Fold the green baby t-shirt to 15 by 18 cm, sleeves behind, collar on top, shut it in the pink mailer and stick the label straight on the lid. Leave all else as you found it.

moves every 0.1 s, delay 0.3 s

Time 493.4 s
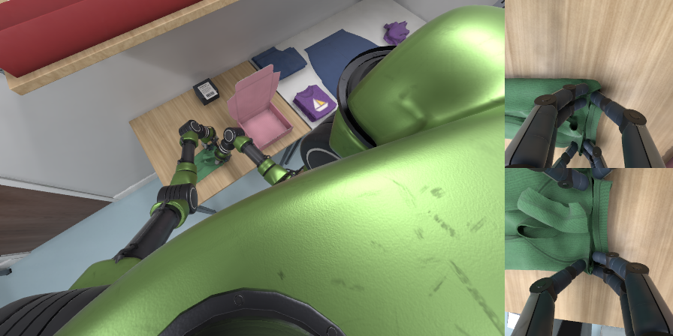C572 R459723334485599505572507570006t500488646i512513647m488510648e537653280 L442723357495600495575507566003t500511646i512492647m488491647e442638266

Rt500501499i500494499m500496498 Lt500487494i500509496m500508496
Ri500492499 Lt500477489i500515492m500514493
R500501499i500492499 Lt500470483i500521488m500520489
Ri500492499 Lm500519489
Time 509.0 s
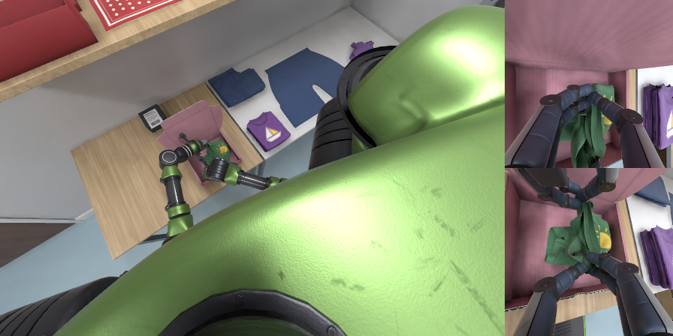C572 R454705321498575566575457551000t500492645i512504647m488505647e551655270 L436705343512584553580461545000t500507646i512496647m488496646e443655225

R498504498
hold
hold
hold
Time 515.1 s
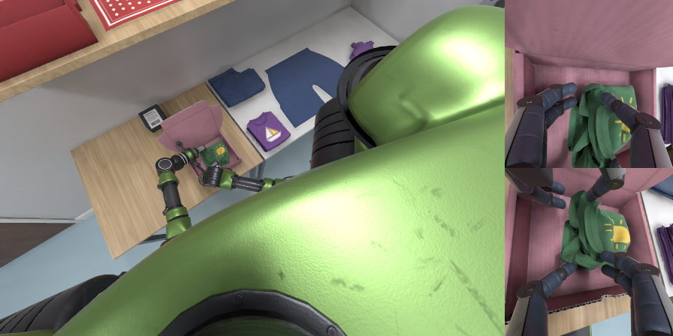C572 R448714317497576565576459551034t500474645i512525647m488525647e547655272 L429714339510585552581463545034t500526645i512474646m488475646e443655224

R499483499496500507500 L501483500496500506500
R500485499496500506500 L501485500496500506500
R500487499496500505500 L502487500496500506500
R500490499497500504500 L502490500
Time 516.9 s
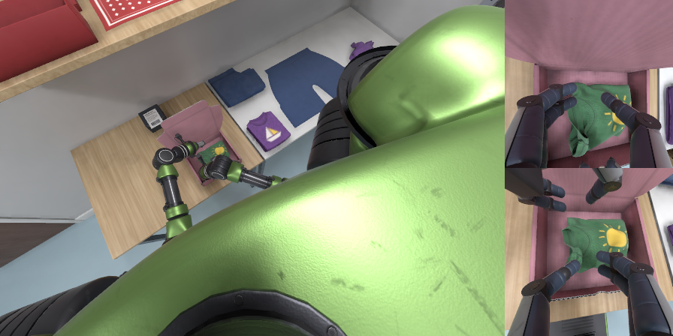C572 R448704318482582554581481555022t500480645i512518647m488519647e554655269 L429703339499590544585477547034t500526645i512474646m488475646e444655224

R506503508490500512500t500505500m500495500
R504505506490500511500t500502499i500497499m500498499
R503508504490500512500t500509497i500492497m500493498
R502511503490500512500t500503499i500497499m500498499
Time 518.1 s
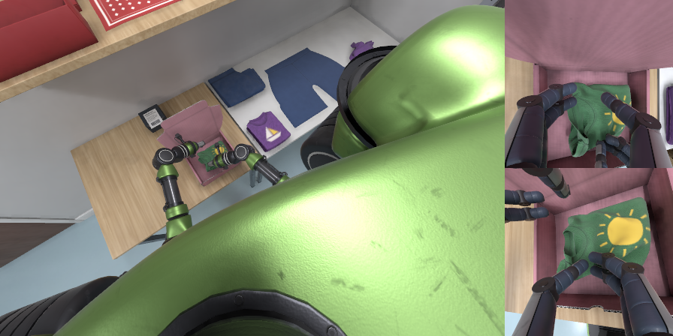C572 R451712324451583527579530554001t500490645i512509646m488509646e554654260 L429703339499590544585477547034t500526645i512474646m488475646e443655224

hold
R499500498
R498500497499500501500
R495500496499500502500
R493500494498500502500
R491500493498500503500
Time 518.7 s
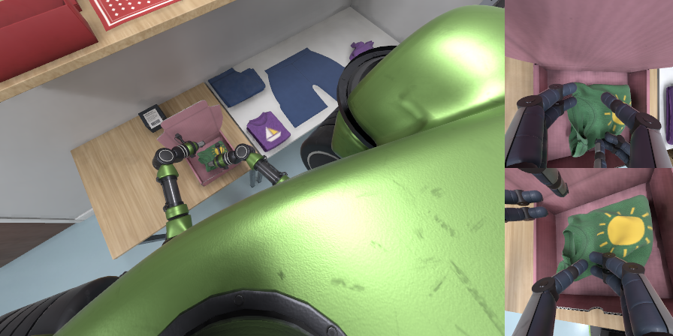C572 R451712324450582527579531553002t500490646i512509646m488509646e553654260 L429703339499590544585477547034t500526645i512474646m488475646e443655224

R490501491498500503500
R489501491498500504500
R489502491498500504500
R490503491498500503500
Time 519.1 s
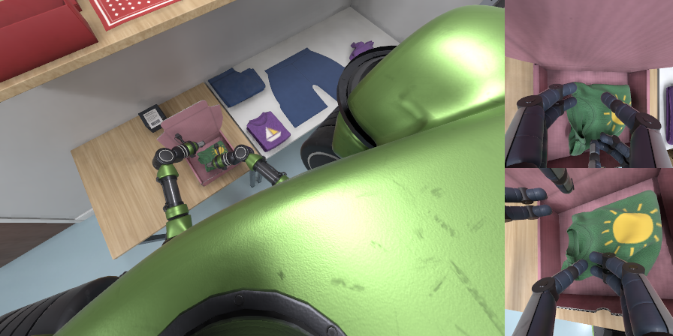C572 R449713323448582525578534553002t500490646i512509646m488509646e553654261 L429703339499590544585477547034t500526645i512474646m488475646e443655224

R491504491498500503500
R491505491
R491507491499500502500
R492507492
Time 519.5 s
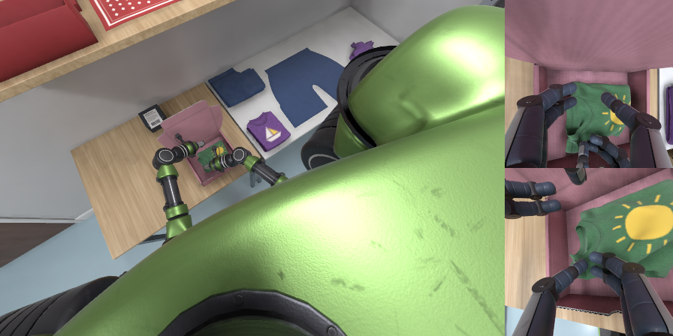C572 R445713320444580523577538552002t500490646i512509646m488509646e553654262 L429703339499590544585477547034t500526645i512474646m488475646e443655224

R494507493499500501500
R496505495
R497504496499500501500
hold
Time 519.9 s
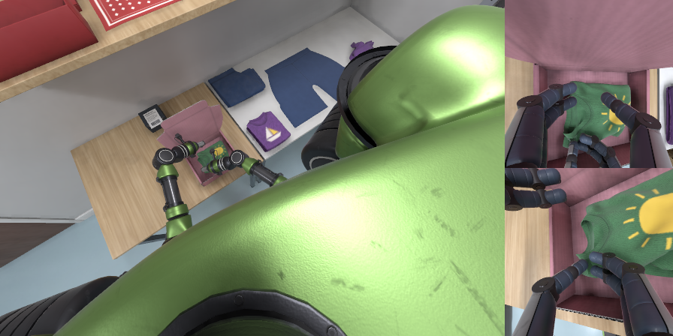C572 R442715317443579522576541551002t500490646i512509646m488509646e553654264 L429703339499590544585477547034t500526645i512474646m488475646e443655224

R499500499500500501500
R500500499
hold
hold
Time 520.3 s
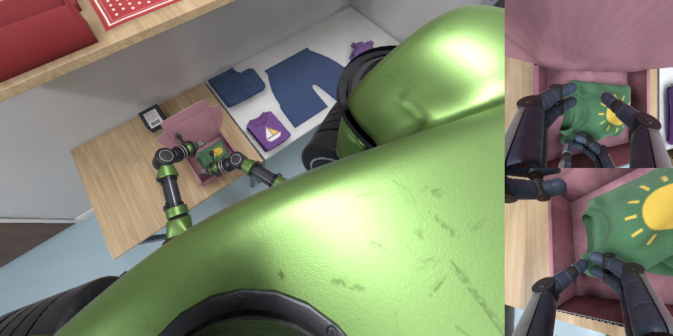C572 R440718316442579521575542550002t500490646i512509646m488509646e552654264 L429703339499590544585477547034t500526645i512474646m488475646e443655224

R501497499
R501494500501500499500
R501490500502500498500
R501487501502500497500
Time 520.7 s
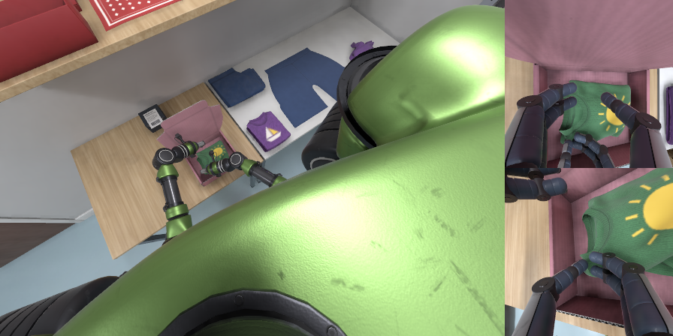C572 R440718316442578521575543551002t500490646i512509646m488509646e552654264 L429703339499590544585477547034t500526645i512474646m488475646e443655224

R502487501502500496500
R503487502503500495500
R504489503503499494500
R506490505504499493500
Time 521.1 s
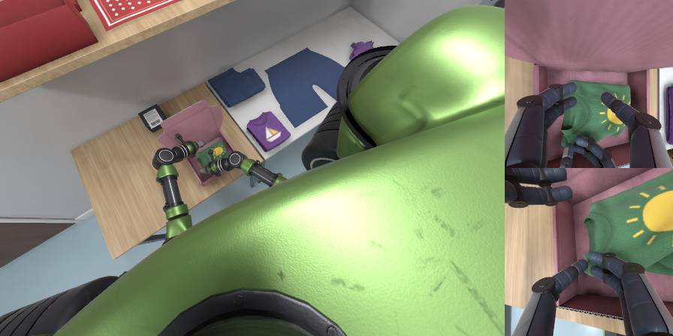C572 R440714316444579522576540551002t500490646i512509646m488509646e553654264 L429703339499590544585477547034t500526645i512474646m488475646e443655224

R507492507504499493500
R508493509504500492500
R509494510504500492500
R509494510504500492500
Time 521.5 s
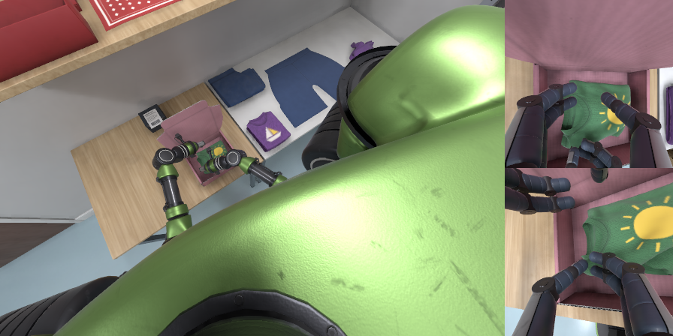C572 R441711317449582525578533553002t500490646i512509646m488509646e553654264 L429703339499590544585477547034t500526645i512474646m488475646e443655224

R510496510504500492500
R510497510504500492500
R510498510504500492500
R510499510504500492500
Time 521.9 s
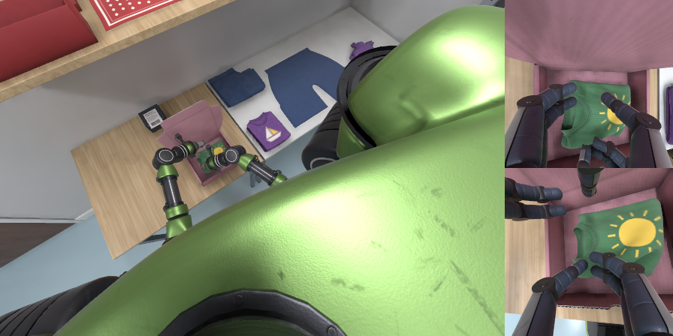C572 R445709321456585529581523555002t500490646i512509646m488509646e552654264 L429703339499590544585477547034t500526645i512474646m488475646e443655224

R511499510503500492500
R512500511503500492500
R512501511503500492500
R513502511503500492500
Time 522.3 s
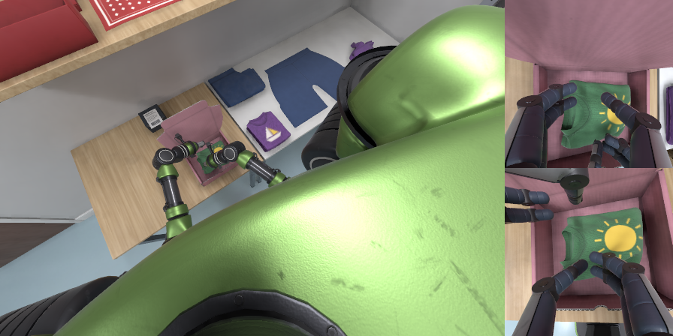C572 R448708325465588533582512556002t500490646i512509646m488509646e551655265 L429703339499590544585477547034t500526645i512474646m488475646e443655224

R512503510504500492500
R512503509504500492500
R510504508503500492500
R508505506503500492500
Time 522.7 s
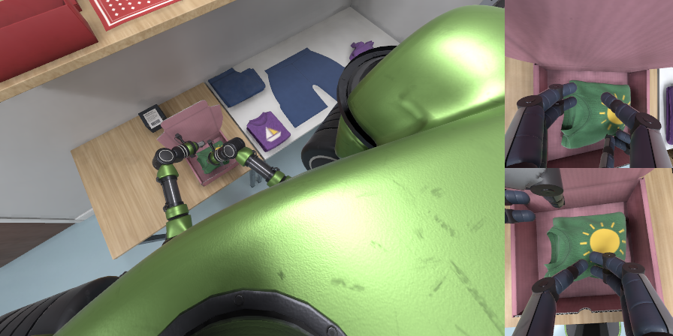C572 R453709330475590536583501556002t500490646i512509646m488509646e550655265 L429703339499590544585477547034t500526645i512474646m488475646e443655224

R506509503503500493500
R506514501502500494500
R506517500502501495500
R507517500501501496500
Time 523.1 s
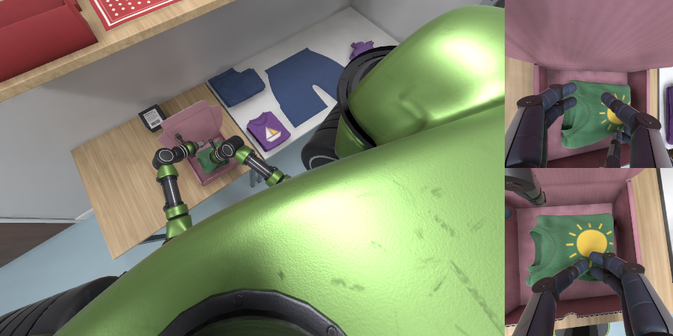C572 R456711332482590539582492556002t500490646i512509646m488509646e548655266 L429703339499590544585477547034t500526645i512474646m488475646e443655224

R508514500501500497500
R508511499
R507508499501500499500
R506506499
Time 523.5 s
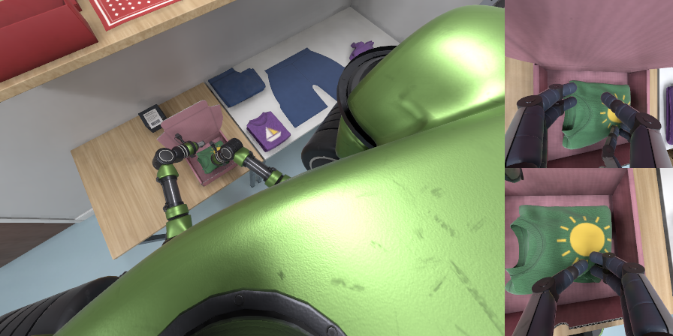C572 R459716333489590542582485555002t500490646i512509646m488509646e548655267 L429703339499590544585477547034t500526645i512474646m488475646e443655224

hold
R502501499
Rt500499500
hold
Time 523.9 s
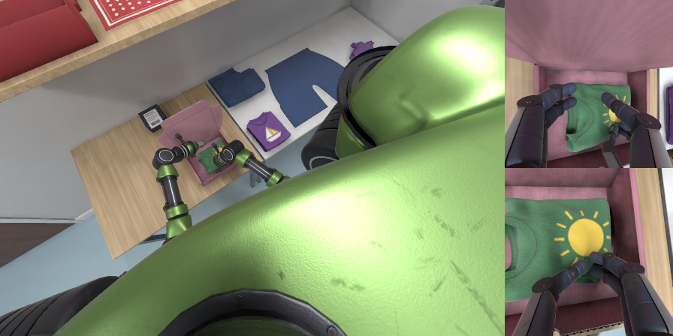C572 R461720333490590542582483555002t500490646i512509646m488509646e549655266 L429703339499590544585477547034t500526645i512474646m488475646e443655224

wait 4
R501497499 L501500499
R501494499 L503501499499500500500
R501490499 L504502499
R501487499 L505502499498500500500
R501483499500500501500 L506503499497501500500
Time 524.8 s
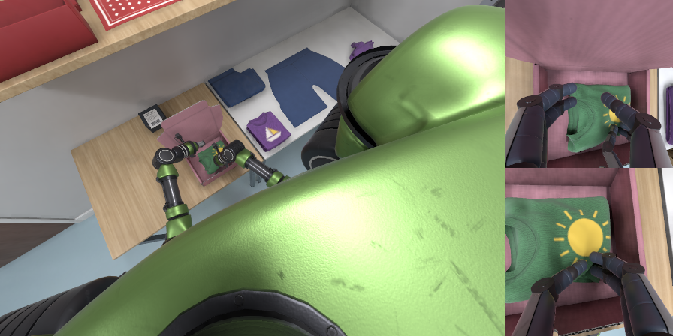C572 R462720333490590542582483555003t500489646i512509646m488509646e549655266 L429703339499590544585477547034t500526645i512474646m488475646e443655224

R503481500500500502500 L508503499496501500500
R506481500499500504500 L508504498495501500500
R510482500499500506500 L509504498495501500500
R514483501498500507500 L508504497496501500500
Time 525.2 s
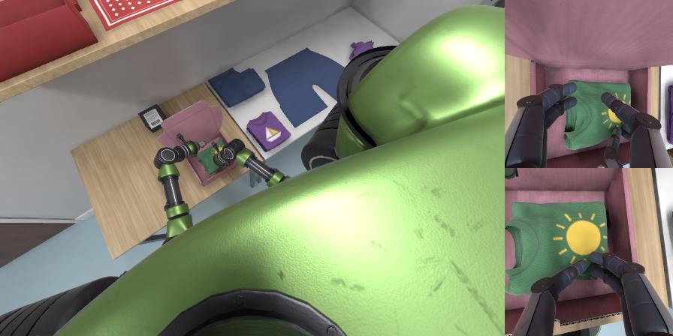C572 R462716333490590542582483555003t500489646i512509646m488509646e550655266 L430705339499591542585478548034t500526645i512474646m488475646e444655225

R517483501498500508500 L508503497496501500500
R519483502499500508500 L508503497496501500500
R519484502499499508500 L508504497495501500500
R518484502499499508500 L507505497495501500500
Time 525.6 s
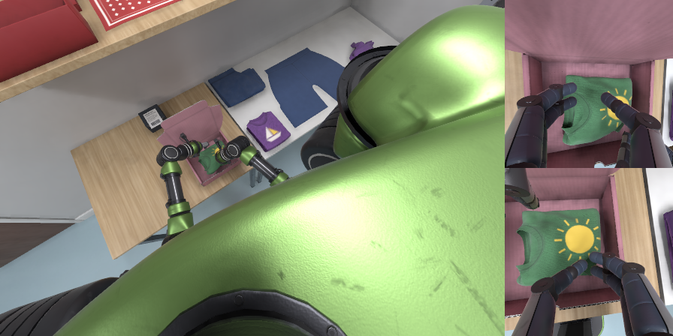C572 R465709333484590541582489555003t500489646i512509646m488509646e552654262 L433706338500593537586481548034t500526645i512474646m488475646e444654226

R516484503498500508500 L507505497495500500500
R515484503498501508500 L506505497496500500500
R514484503497501509500 L506506497496500500500
R514484503497500510500 L505507497496501499500
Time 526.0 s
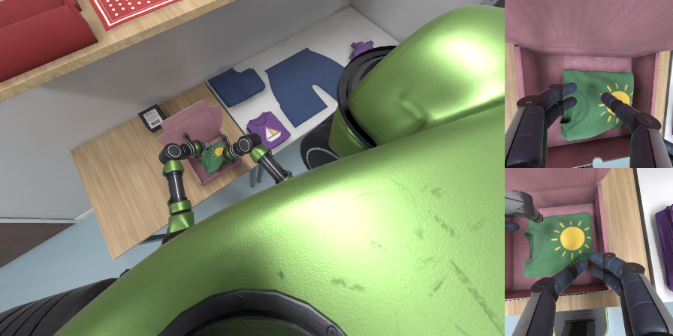C572 R471703334475588539583499556003t500489646i512509646m488509646e554653255 L436708337500595532586484548034t500526645i512474646m488475646e443654228

R513485503498500510500 L505508498496501499500
R511486503498500508500 L504508498
R509488502498500507500 L504507498497500500500
R507490501498500505500 L503505498
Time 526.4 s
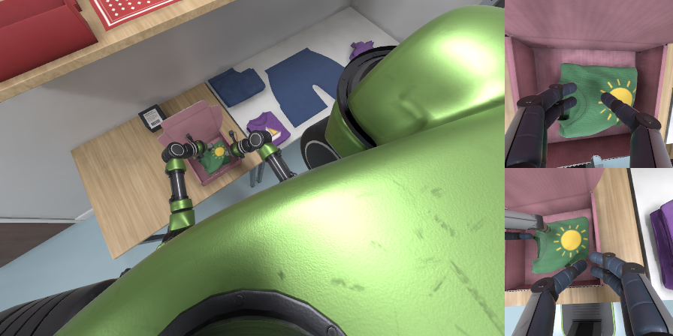C572 R476698335465586536583510556003t500489646i512509646m488509646e553652250 L438710336501596526586486548034t500526645i512474646m488475646e443654229

R506493500499501504500 L502503498498500500500
hold
L500500499
hold
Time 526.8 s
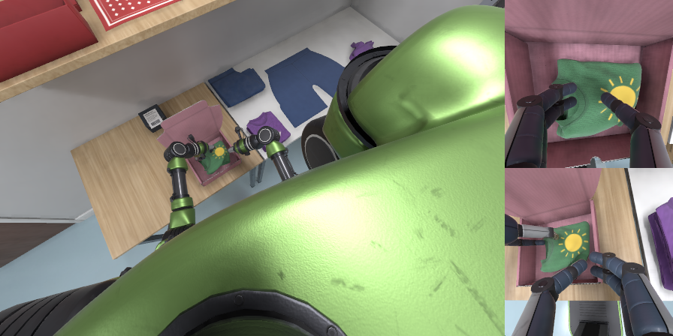C572 R479693336457584534581519555003t500489646i512509646m488509646e550651247 L439713336501597523587488549034t500526645i512474646m488475646e443654231

R500499500
hold
hold
L501500500
L502501500
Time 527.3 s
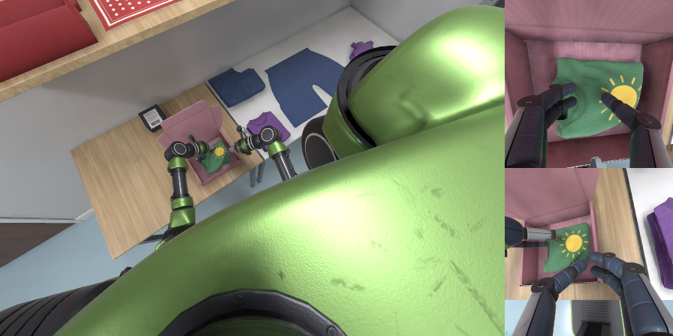C572 R480692336456583534581521555003t500489646i512509646m488509646e550651246 L439714336501598522587488549034t500526645i512474646m488475646e443654231

L503502500
L504503501
L504504501
L504505501
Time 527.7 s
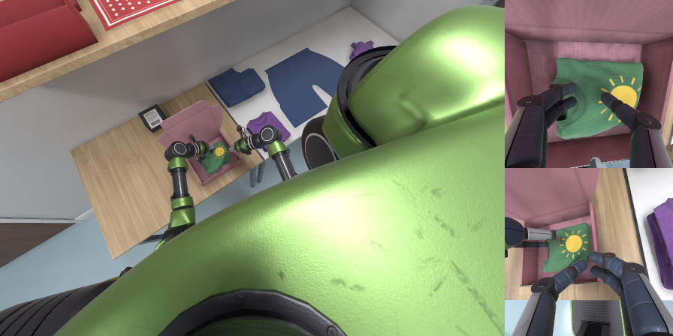C572 R480692337456583534581521555003t500489646i512509646m488509646e550651247 L439714336501598522587488549034t500526645i512474646m488475646e443654231

L503506501
L502506500
L501507499
L500507498
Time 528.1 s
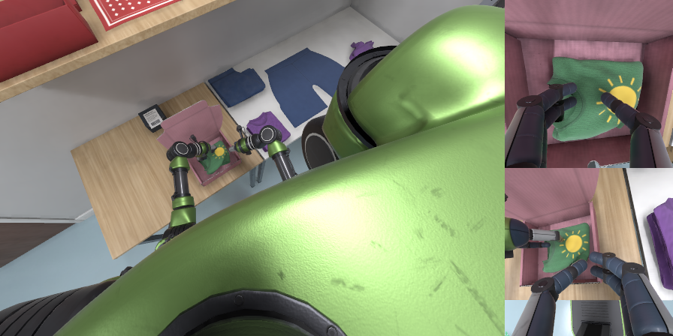C572 R480692337456583534581521555003t500489646i512509646m488509646e550651247 L440716336501598522587488549034t500526645i512474646m488475646e443653232

L498506498
L497503497
L496502497
L496501496
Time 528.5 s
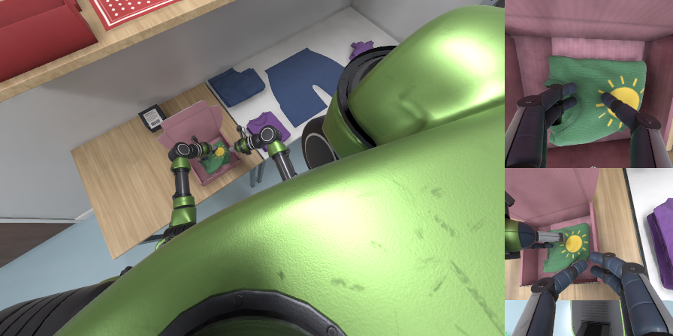C572 R480692337456583534581521555003t500489646i512509646m488509646e550651247 L441718337501598522587488549034t500526645i512474646m488475646e443653232

L494500495
L493500495
L493500495
L494500496
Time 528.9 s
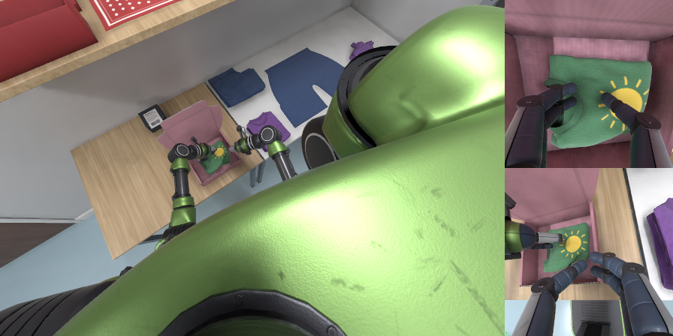C572 R480692337456583534581521555003t500489646i512509646m488509646e550651247 L440719336501598522587488549034t500526645i512474646m488475646e443653232

L495499496
L496499497
hold
hold
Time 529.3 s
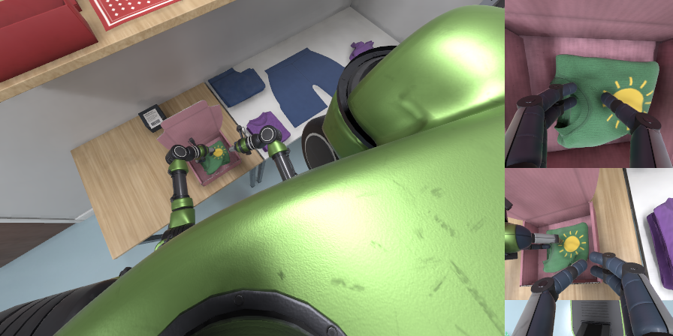C572 R480692337456583534581521555003t500489646i512509646m488509646e550651247 L437720334501598522587488549034t500526645i512474646m488475646e443654231

hold
L500500499
L500501499499500500500
hold
L501502499498501501500
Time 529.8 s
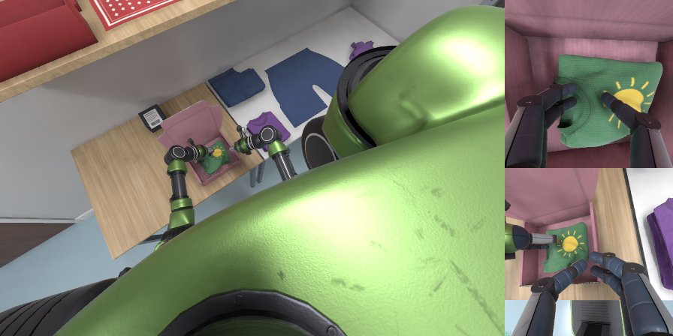C572 R480692337456583534581521555003t500489646i512509646m488509646e550651247 L436719334501598522587488549034t500526645i512474646m488475646e443654231

L501503499498501501500
L501503499497500501500
L500502499497500501500
L500501499497500502500
